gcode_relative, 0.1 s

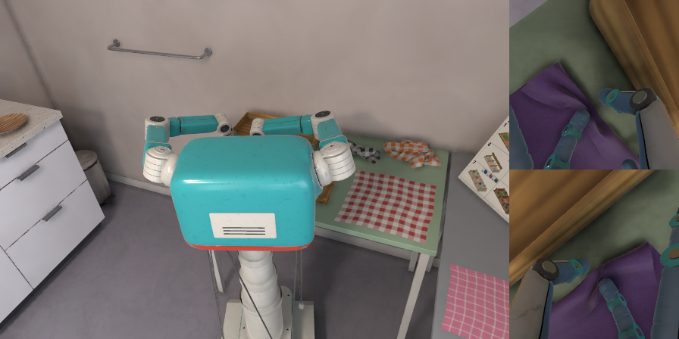R 527 -26 22, 35 -13 -93, -91 20 -37, 18, tips 0 -15 123, 90 0 114, 0 16 124, -96 0 108. L 582 140 21, 35 -13 -93, 92 -13 36, 18, tips 0 16 123, 96 0 108, 0 -16 124, -93 0 111. Base. Camera -897 -175 1095, 77 12 -62, 9 -99 -9

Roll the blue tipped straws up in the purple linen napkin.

T1 G91 G1 X-2.1 Y-0.1 Z7.7 A0.3 B1.2 C-1.0 S18.0
T1 M100 (middle) 0.0 -1.6 -1.4
T2 G91 G1 X-1.8 Y0.2 Z6.9 A0.0 B0.8 C0.0 S18.6
T2 M100 (middle) 0.0 0.1 -1.1
